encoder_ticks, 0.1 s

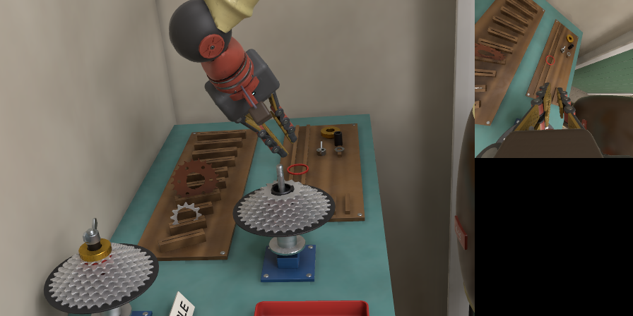R joints -4 -7 78 63 -29 72 89, 467 -96 147, -32 -49 -81, -85 -23 48, 14. Torso joints 254. Base. Camera 446 867 577, 9 -90 -43, -99 -4 -12
1999,1970,2934,2768,1714,2866,3060,14,254,0,0,2048

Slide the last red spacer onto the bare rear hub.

2075,1920,2961,2801,1730,2769,3064,54,254,0,0,2048
